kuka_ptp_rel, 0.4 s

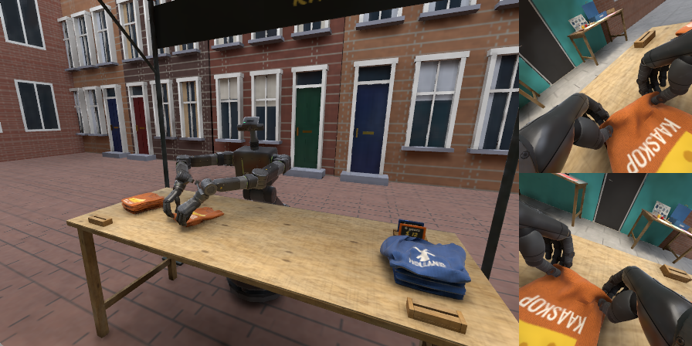R joints 99 42 -97 87 57 -54 77, 668 -189 35, 11 25 -96, 97 -24 5, 3, tips 17 42 122, 21 61 125, 4 60 125, -12 56 121, -28 58 109. L joints 91 -3 -75 33 84 -50 8, 711 -81 35, -9 -26 -96, -88 47 -4, 2, tips 17 -42 122, 21 -60 126, 4 -59 125, -12 -55 122, -28 -56 109. Torso joints 184. Base. Camera 1568 746 545, -88 -41 -22, -42 91 0

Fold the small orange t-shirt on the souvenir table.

R: PTP_REL {A1 -0.19, A2 -0.70, A3 0.12, A4 -2.18, A5 0.89, A6 0.78, A7 -1.55}
R: GRIP(28.4)
R: SET_thumb({thumb_x -2.1, thumb_y -21.1, thumb_z 4.2})
R: SET_index({index_x 0.3, index_y 12.2, index_z 1.8})
R: SET_middle({middle_x -0.4, middle_y 9.9, middle_z 1.3})
R: SET_ring({ring_x 0.0, ring_y 8.4, ring_z -0.1})
R: SET_little({little_x 0.0, little_y 8.8, little_z 0.0})
L: PTP_REL {A1 1.22, A2 -4.28, A3 -0.53, A4 -9.15, A5 4.60, A6 0.45, A7 -6.12}
L: GRIP(25.4)
L: SET_thumb({thumb_x -2.1, thumb_y 20.5, thumb_z 4.7})
L: SET_index({index_x 0.5, index_y -12.9, index_z 2.0})
L: SET_middle({middle_x -0.1, middle_y -9.4, middle_z 1.8})
L: SET_ring({ring_x 0.0, ring_y -8.3, ring_z -0.4})
L: SET_little({little_x 0.0, little_y -8.0, little_z 0.0})
